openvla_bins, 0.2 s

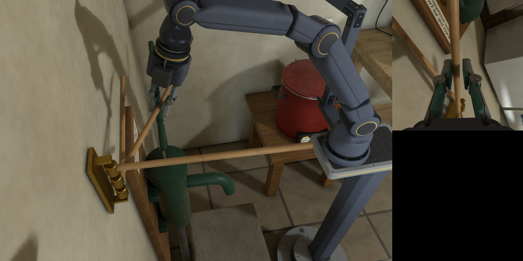R -77 -52 677, -24 66 71, 93 36 -2, 16. Camera 1763, -6 -67 -74

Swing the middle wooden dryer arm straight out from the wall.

148 129 126 108 161 130 43
